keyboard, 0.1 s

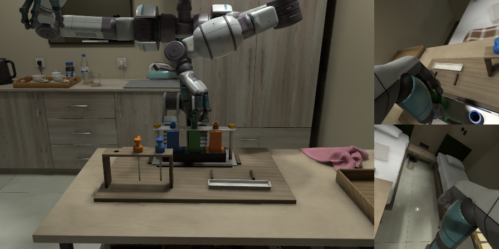R -531 13 1273, 0 100 0, -44 0 -90, 119, tips 21 -14 152, 30 130 154, 6 130 155. L 28 344 1142, 2 100 -2, -69 3 73, 21, tips 21 -35 153, 34 -76 155, 9 -76 154. Base. Camera 535, 0 31 95, 100 0 0

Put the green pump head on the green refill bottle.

L> f1 x15
